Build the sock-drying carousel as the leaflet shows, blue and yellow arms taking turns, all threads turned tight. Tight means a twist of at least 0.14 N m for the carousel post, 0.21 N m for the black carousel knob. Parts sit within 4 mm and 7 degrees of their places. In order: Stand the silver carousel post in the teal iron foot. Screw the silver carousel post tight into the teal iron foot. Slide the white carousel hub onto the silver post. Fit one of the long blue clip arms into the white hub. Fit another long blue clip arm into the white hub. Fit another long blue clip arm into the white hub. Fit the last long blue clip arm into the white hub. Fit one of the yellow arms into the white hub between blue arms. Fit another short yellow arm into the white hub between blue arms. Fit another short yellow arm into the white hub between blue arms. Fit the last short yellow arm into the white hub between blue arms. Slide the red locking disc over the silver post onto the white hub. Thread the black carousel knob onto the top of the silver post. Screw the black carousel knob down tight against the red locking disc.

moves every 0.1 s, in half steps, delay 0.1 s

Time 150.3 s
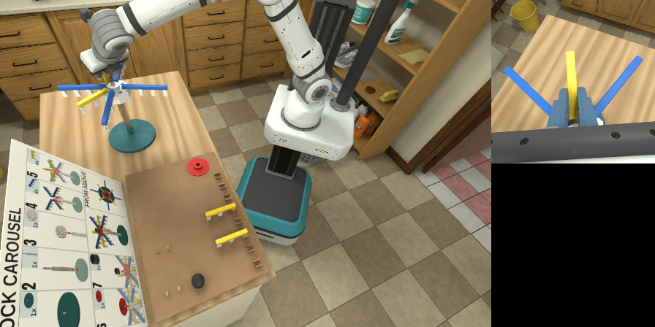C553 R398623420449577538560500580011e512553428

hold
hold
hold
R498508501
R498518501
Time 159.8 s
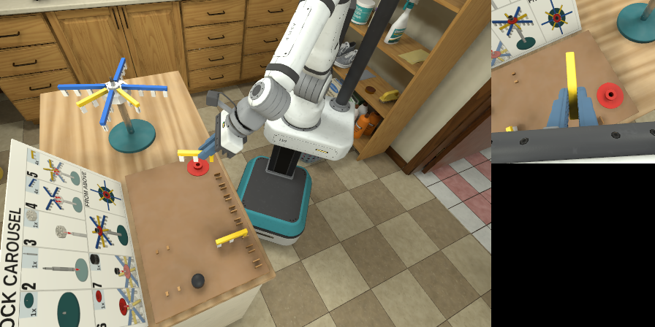C553 R477630358437578497496501600011e555537428

R435430568501530502500
R433436569501530502500
R430444571501530502500
R425456574500530500500
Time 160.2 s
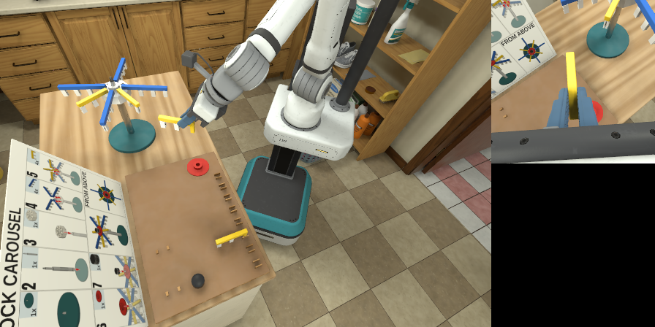C553 R464616371438578510517500599011e554536433

R422466577501530502500
R421478579501530502500
R420488581501530502500
R420494581501530502500
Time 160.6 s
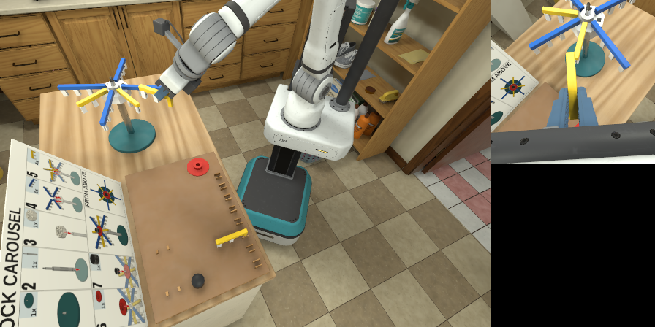C553 R449609386441578523537500593011e550537433

R421498579501528502500
R430498571501526502500
R440498561501522502500
R454500547501516502500
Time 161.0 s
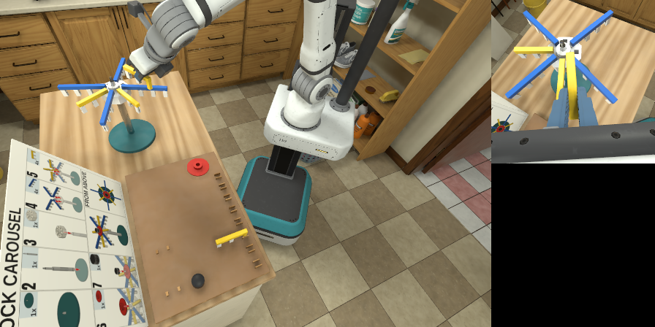C553 R434608402447578534554500584011e540539431

R467500533500508500500
R481500518500504500500
R491498509
R498500501
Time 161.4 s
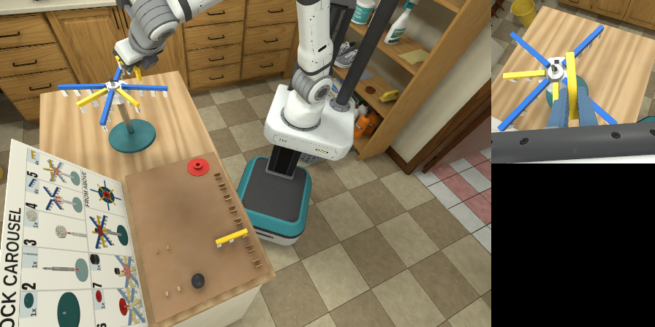C553 R426608409450577538561500579011e535541430

hold
hold
R479502512
R454506525
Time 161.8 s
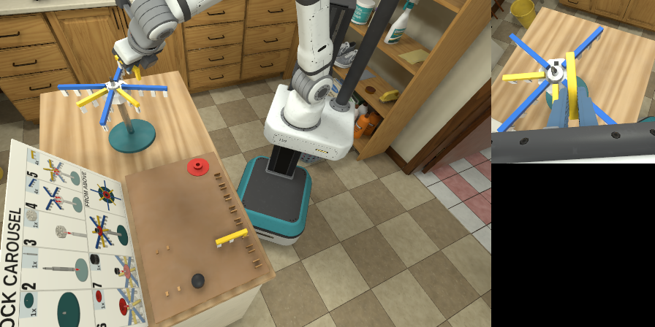C553 R426608409450577539561500579011e535541430

R429508538500502500500
R419510542
R417512541501502502500
R417520539
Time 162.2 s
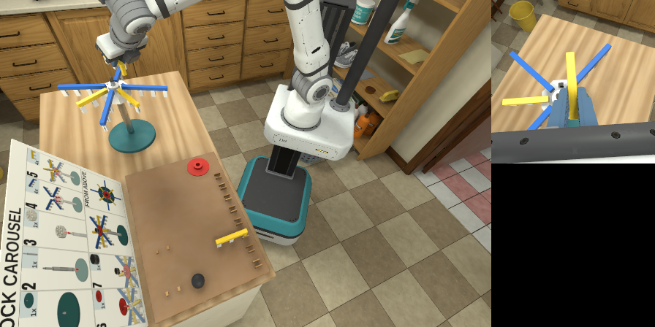C553 R412610417450578539562500579011e526544430

R427534522
R443546506
R466548497500502500500
R485542496
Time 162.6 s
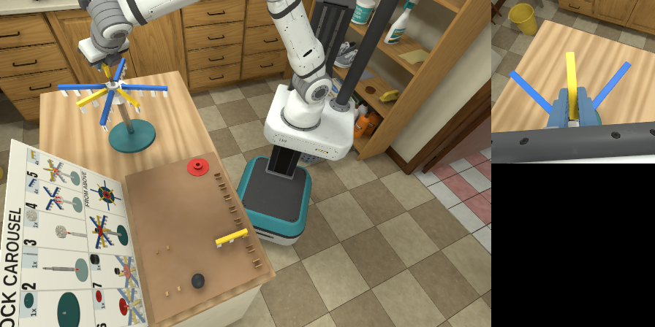C553 R399617420450577540562500578011e514551429

R497532500
R502524499
hold
R500506500
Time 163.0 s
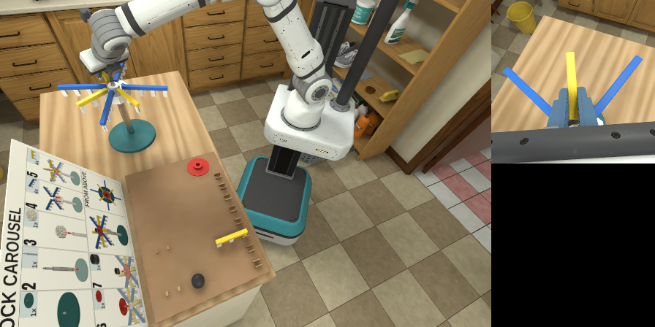C553 R398623420451577540563500578011e511553427

hold
hold
hold
R500508500
R500518500
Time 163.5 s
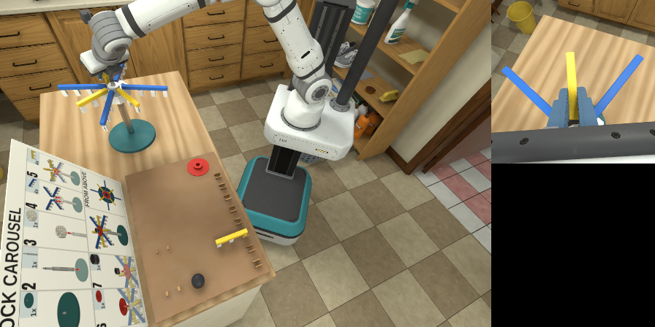C553 R398624420451577540563500578011e511553427

R500524500
R500522500500500500515
R500514500
hold
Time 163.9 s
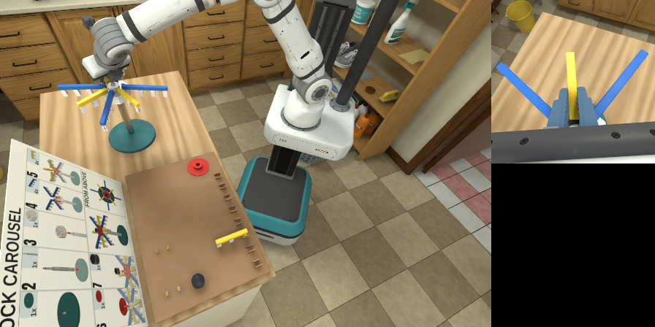C553 R398628420451577540563500578013e510554427

hold
hold
hold
R488492494501488502500
R476486487501476502500
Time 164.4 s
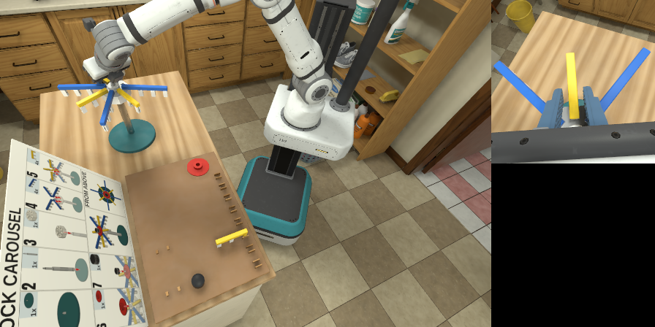C553 R398628420451577540563500578026e510554427

R471488479500468500500
R472494473500468500507
R475498464500468500500
R482500457500468500513
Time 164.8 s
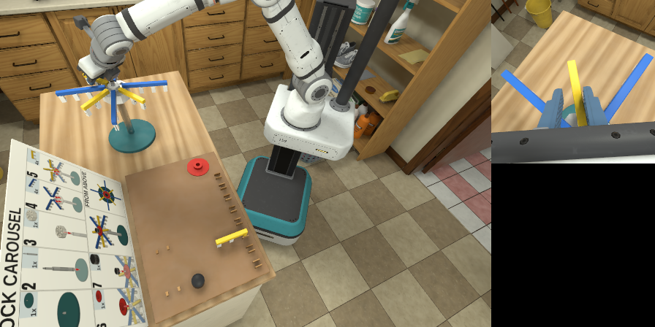C553 R393626416444577530547500588026e510554428

R494500453500468500500
R507500454500468500500
R515500458500468500500
R518498463500468500500
